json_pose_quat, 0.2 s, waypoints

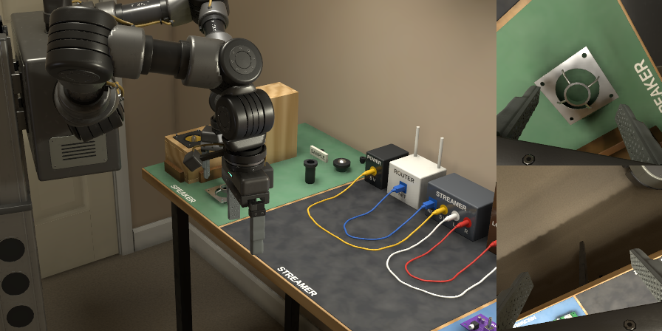R 259 -627 1072, 0 0 -100, 0 100 0, 110. L 412 -21 859, 0 0 -100, -84 55 0, 85. Camera -123 -1767 1782, 29 85 -44, 95 -32 0
{"right": {"position": [0.259, -0.627, 1.072], "rotation": [0.000, 0.001, 1.000, -0.002], "gripper": 0.110}, "left": {"position": [0.412, -0.021, 0.859], "rotation": [0.000, 0.475, -0.880, 0.000], "gripper": 0.085}}

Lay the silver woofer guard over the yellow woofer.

{"left": {"position": [0.413, -0.021, 0.845], "rotation": [0.000, 0.491, -0.871, 0.000], "gripper": 0.083}}
